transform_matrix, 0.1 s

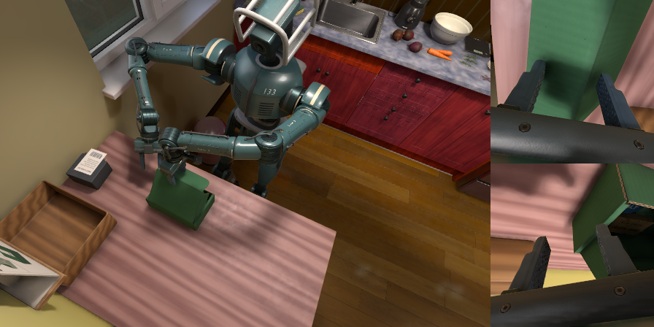R 499 -233 114, 49 27 -83, -58 81 -8, 52. L 494 -90 185, 6 2 -100, 99 9 6, 58. Base. Camera 798 298 1047, -49 -20 -85, -52 85 9
right matrix: -0.654 -0.579 0.487 0.499 -0.519 0.811 0.269 -0.233 -0.551 -0.077 -0.831 0.114; gripper: 0.052
left matrix: -0.089 0.994 0.064 0.494 0.996 0.089 0.017 -0.090 0.011 0.065 -0.998 0.185; gripper: 0.058
base: 0.000 0.000 0.000

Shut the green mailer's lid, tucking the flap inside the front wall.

right matrix: -0.545 -0.785 0.294 0.510 -0.712 0.619 0.331 -0.231 -0.442 -0.029 -0.897 0.111; gripper: 0.059
